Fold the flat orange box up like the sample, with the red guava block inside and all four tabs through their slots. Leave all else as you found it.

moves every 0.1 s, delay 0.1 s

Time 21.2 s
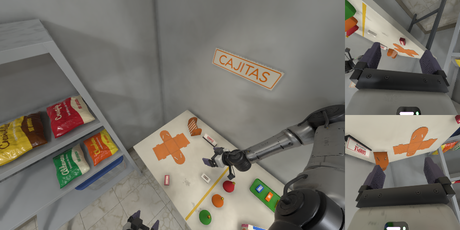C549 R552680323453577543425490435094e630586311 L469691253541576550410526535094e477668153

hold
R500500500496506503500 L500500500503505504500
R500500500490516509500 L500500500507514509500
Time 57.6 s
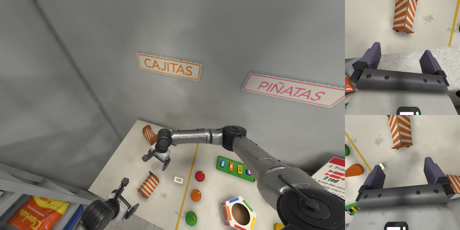C550 R479677311476591466418500558094e572627322 L448677267524591535581500442094e400628178

hold
L500500500
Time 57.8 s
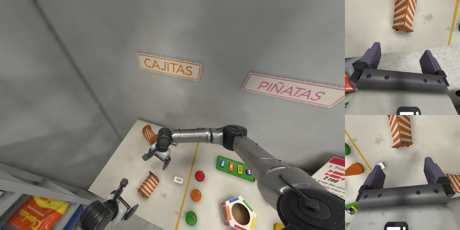C550 R479677311476591465418500558094e572627322 L448677267524591534581500442094e400628178

hold
hold
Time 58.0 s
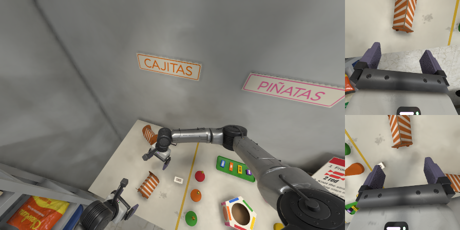C550 R479677311476591465418500558094e572627322 L448677267524591534581500442094e400628178

hold
hold
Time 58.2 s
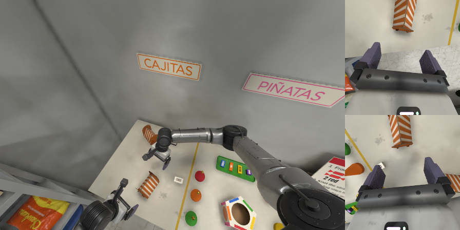C550 R479677311476591465418500558094e571627322 L448677267524591534581500442094e400628178

hold
hold
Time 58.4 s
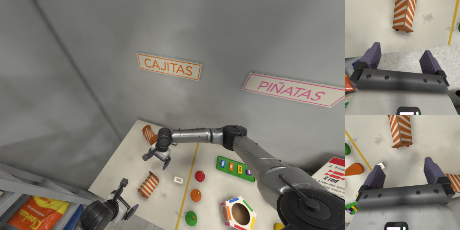C550 R479677311476591465418500558094e571627322 L448677267524591534581500442094e400628178

hold
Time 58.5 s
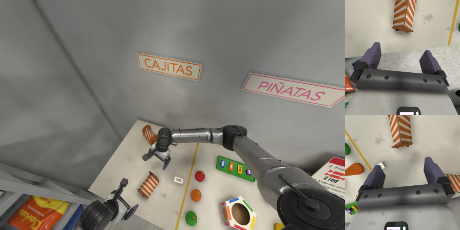C550 R479677311476591465418500558094e571627322 L448677267524591534581500442094e400628178

hold
hold
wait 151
done
